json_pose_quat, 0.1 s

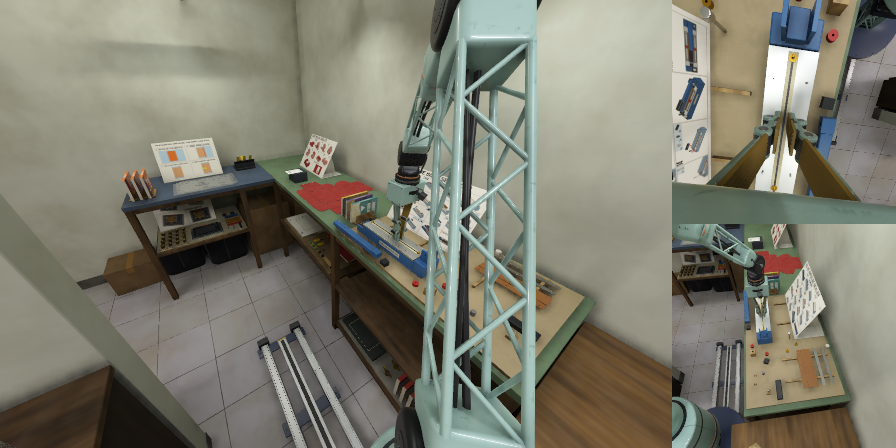R 584 -484 103, -2 0 -100, 0 100 0, 12. Base. Camera 56 162 648, 72 -45 -53, -53 -85 0
{"arm": {"position": [0.584, -0.484, 0.103], "rotation": [0.009, 0.000, -1.000, -0.002], "gripper": 0.012}, "base": [0.000, 0.000, 0.000]}

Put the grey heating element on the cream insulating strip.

{"arm": {"position": [0.575, -0.489, 0.127]}}
